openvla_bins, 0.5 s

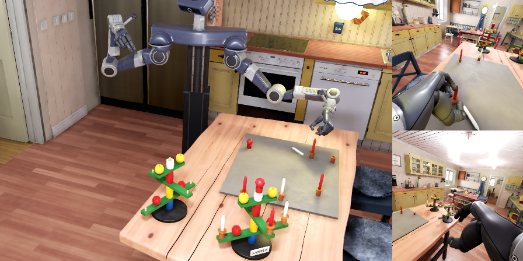R -307 -397 2006, 52 85 2, -4 4 -100, 46, tips 15 16 125, 23 77 126, 6 78 126, -10 40 66, -21 39 59. L 588 12 2037, -69 71 17, -25 -45 86, 15, tips 17 -26 107, 17 -68 108, 6 -44 74, -10 -40 66, -21 -39 59. Base. Camera 1063, 4 -89 -46

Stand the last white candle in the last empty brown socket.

128 128 128 128 128 128 123 128 128 128 128 128 128 128 128 128 128 128 128 128 128 128 121 125 125 130 201 117 40 128 128 128 128 128 128 128 128 128 128 128 128 128 128 128 128 128 128
